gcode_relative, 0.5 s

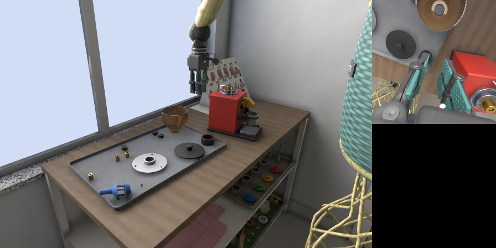R 685 -341 1018, -1 -1 -100, -19 -98 1, 28. Base. Camera 301 628 1327, 38 -83 -42, -91 -42 1

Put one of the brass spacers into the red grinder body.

G91 G1 X58.9 Y88.3 Z-51.5 A0.1 B0.1 C2.2 S26.8
